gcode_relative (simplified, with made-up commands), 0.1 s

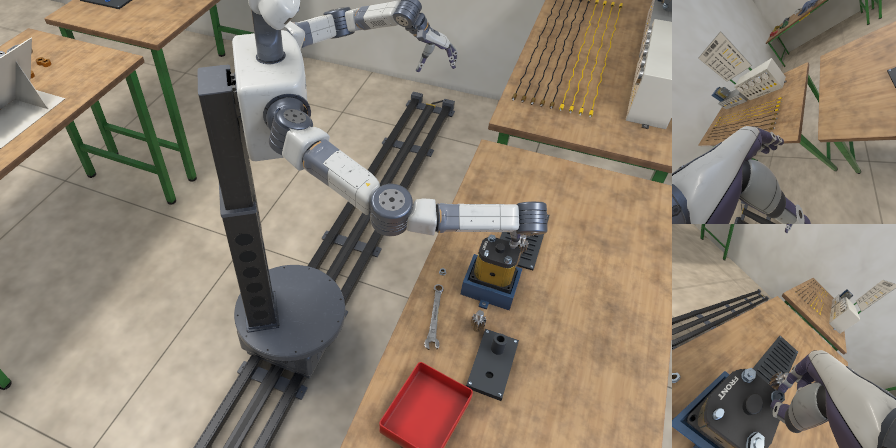R 616 -482 185, 1 0 -100, 47 88 0, 4, tips 17 33 124, 16 60 125, 7 45 63, -10 42 56, -22 42 51. L 590 205 298, 0 0 -100, -100 0 0, 96, tips 15 12 123, 21 -106 124, 4 -106 125, -13 -107 122, -28 -104 102. Base. Camera 10 -1438 1372, 9 68 -73, 99 -17 -3

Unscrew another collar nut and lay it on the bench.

T1 G91 G1 X0.2 Y-0.3 Z0.9 A-0.2 B0.2 C1.5 S0.0
